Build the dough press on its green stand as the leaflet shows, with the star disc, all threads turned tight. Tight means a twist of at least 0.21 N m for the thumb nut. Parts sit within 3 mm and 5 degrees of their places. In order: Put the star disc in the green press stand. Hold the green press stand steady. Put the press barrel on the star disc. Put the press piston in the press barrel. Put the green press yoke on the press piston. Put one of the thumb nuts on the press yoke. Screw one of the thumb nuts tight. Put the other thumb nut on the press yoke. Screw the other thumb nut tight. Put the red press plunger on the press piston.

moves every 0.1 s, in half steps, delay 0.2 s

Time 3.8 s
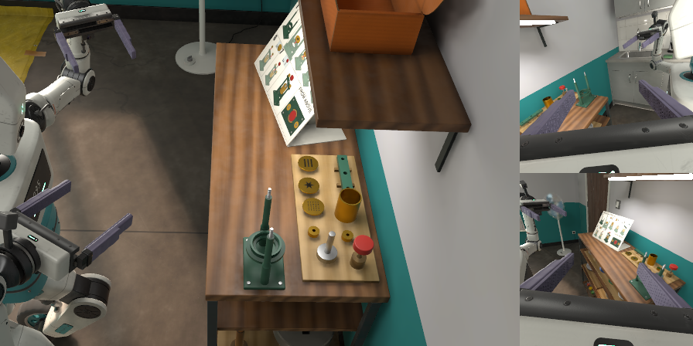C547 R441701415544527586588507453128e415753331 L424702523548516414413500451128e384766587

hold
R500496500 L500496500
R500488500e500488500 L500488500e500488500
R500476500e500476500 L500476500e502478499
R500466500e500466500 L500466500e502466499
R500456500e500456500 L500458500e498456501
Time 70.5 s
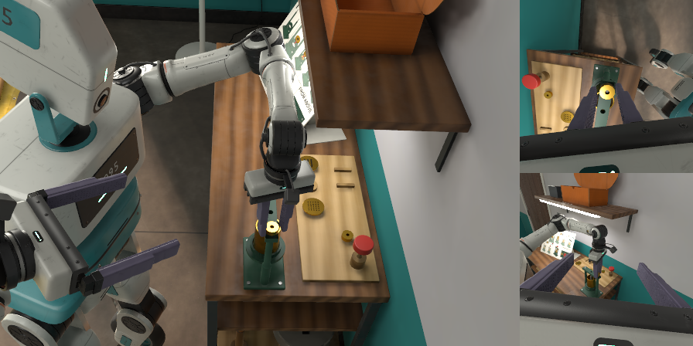C547 R473656375574527562562507422128e416708307 L524736430500600501414500449037e517674504

L500500500500392500500
L500500500500392500500
L500500500500392500500
L500500500502392499500
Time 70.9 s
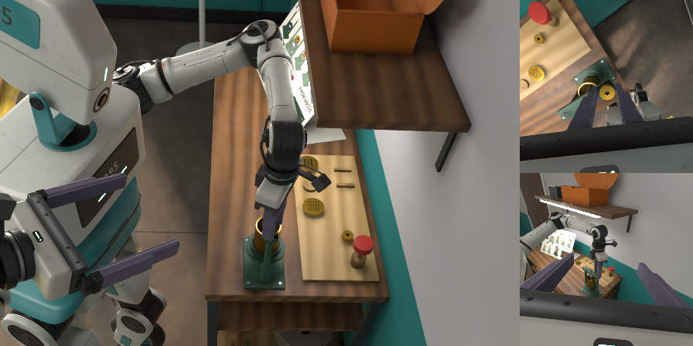C547 R473656375574527562562507422128e416708307 L524736430499600500470500405037e516671504

L500500500502392499500e489474497
L500500500500392500500
L500500500500392500500
L500500500502398499500
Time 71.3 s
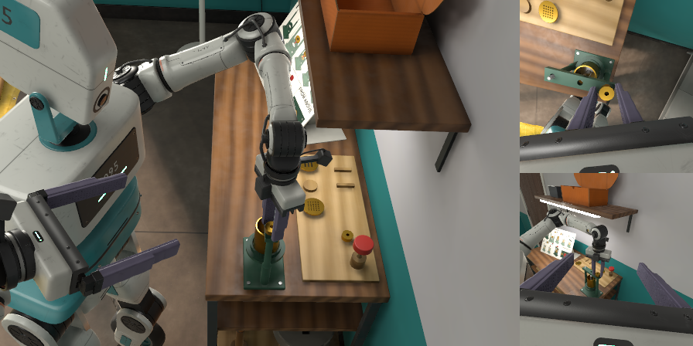C547 R473656375574527562562507422128e415708307 L524736429500600500550501414037e514666503

L499498498500438500500
L500500500500480500500
hold
L500500500500500500463
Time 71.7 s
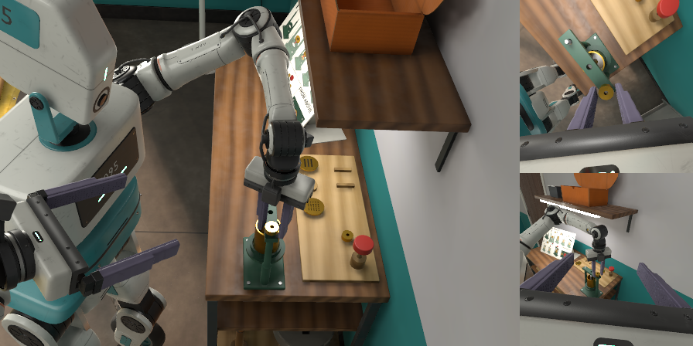C547 R473656375574527562562507422128e415708307 L524736429499600500590501457037e512663503

hold
hold
hold
hold
hold
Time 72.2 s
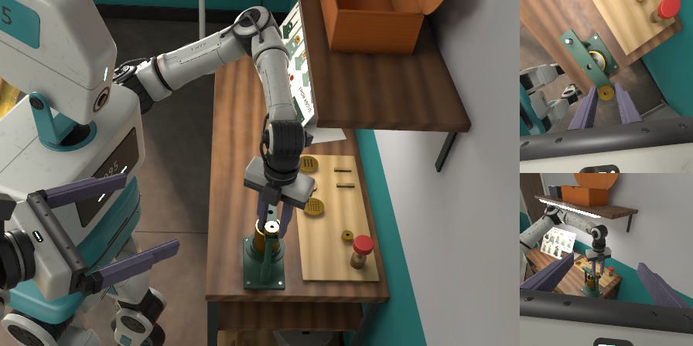C547 R473656375574527562562507422128e415708307 L524736430499600500590501457027e512663503

L500500500500508500500
L500500500500546500500
L500500500500588500500
L500500500500606500500
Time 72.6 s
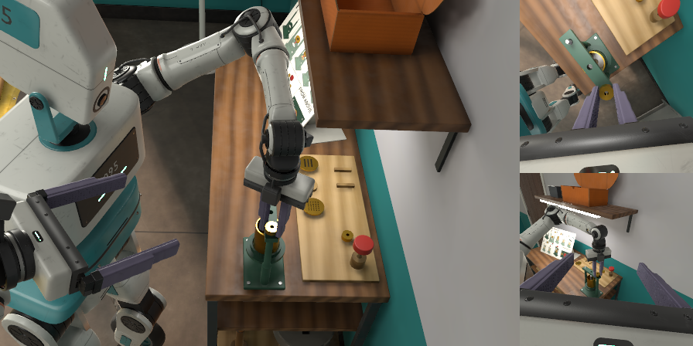C547 R473656375574527562562507422128e415708307 L524736430499600500589501454027e512663503

L500500500500608500500e506516504
L500500500498608501500
L500500500498608501500
L500500500500608500500
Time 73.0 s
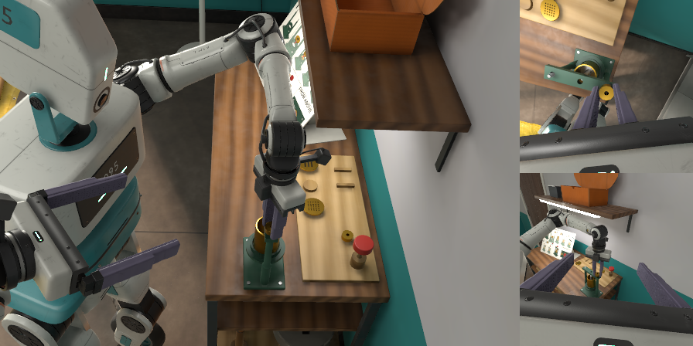C547 R473657375574527562562507422128e415708307 L524736429500600501534501406027e514667503

L501500502500608500500
L501500502498610501500e506516504
L499500503500610500500
L499500503500608500500
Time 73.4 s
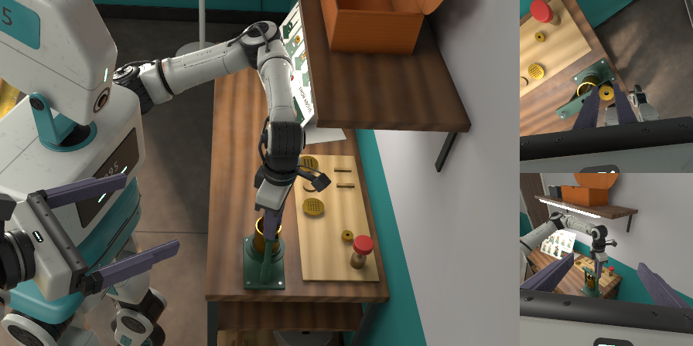C547 R473656375574527562562507422128e416708307 L524736429500600500454500411027e516672504

L501500502501608502500
L502500504501608502500
L502500504500608500500e504512503
L502500504500608500500
